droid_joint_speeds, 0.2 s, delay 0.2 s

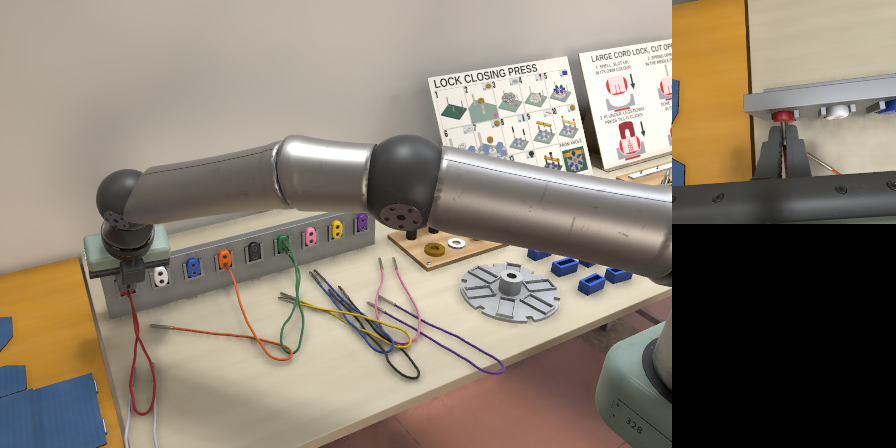R joints 33 74 -25 36 3 49 55, 613 -580 82, 8 -50 -86, -100 0 -9, 4. Torso joints 528. Camera 662 232 606, -40 -77 -49, -89 46 0

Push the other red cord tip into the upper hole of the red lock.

[0.01, 0.01, 0.01, -0.01, 0.00, -0.01, -0.01, 0.83, 0.000]
